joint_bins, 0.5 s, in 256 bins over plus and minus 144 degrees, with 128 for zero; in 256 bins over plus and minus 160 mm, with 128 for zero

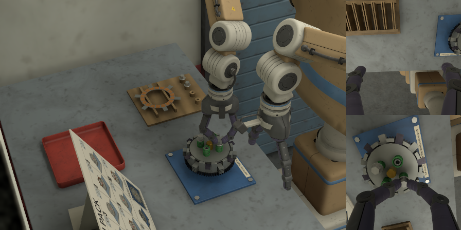R joints 120 -6 -126 101 -46 22 35, 348 -59 122, 0 0 -100, -95 32 0, 7, tips 0 -11 146, 0 13 146. L joints 130 21 -110 112 -71 32 -90, 346 172 249, 0 0 -100, 0 -100 0, 126, tips 0 75 146, 0 -74 147. Torso joints 502. Base. Camera 862 920 1128, -28 -71 -64, -92 39 -3

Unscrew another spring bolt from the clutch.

128 128 128 128 129 128 71 0 128 128 128 128 128 128 128 128 128 128 128 128 128 255 128 128 128 128 128 128 128 128 128 128
